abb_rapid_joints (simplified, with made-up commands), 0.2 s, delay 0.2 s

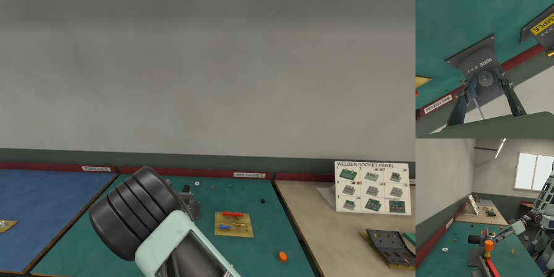R joints -73 49 -21 122 39 -39 24, 478 387 112, 80 26 -54, -13 96 26, 49. Torso joints 402. Base. Camera 10 153 769, 88 18 -44, 20 -98 0
MoveAbsJ [-73.1,48.9,-20.6,122.2,38.6,-39.1,24.3], v10, fine, tool0;
g_MoveTo 49.4;
Set_torso [401.9];
Set_base [0.0,0.0,0.0];

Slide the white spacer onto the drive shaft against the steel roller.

MoveAbsJ [-73.9,44.2,-19.0,125.5,43.1,-38.4,27.3], v150, fine, tool0;
Set_base [0.0,0.1,0.0];
